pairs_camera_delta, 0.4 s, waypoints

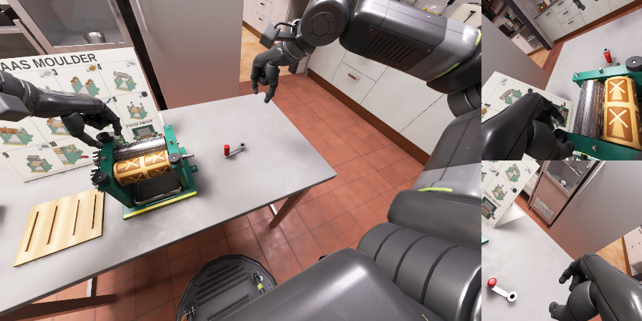R 60 -191 461, -6 60 80, -55 -69 48, 21, tips 15 22 124, 15 72 125, 6 44 74, -10 40 66, -21 39 59. L -329 -57 396, -6 60 80, -46 70 -55, 19, tips 15 -23 125, 15 -71 125, 7 -43 74, -10 -40 66, -21 -39 59. Base. Camera 1264, 6 -60 -80

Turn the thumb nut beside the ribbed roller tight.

R: position x=-1 y=-1 z=+2 rotation rx=-0.1 ry=+0.1 rz=-0.1 grip=-1 thumb thumb_x=+0 thumb_y=+0 thumb_z=+1 index index_x=+0 index_y=+0 index_z=+0 middle middle_x=+0 middle_y=+0 middle_z=+0 ring ring_x=+0 ring_y=+0 ring_z=+0 little little_x=+0 little_y=+0 little_z=+0 | L: position x=-30 y=+2 z=-3 rotation rx=+0.6 ry=-6.5 rz=-8.8 grip=-1 thumb thumb_x=-1 thumb_y=-1 thumb_z=+0 index index_x=+0 index_y=+1 index_z=+0 middle middle_x=+0 middle_y=+0 middle_z=+0 ring ring_x=+0 ring_y=+0 ring_z=+0 little little_x=+0 little_y=+0 little_z=+0 | base forward=+0 left=+0 turn_left=+0.0
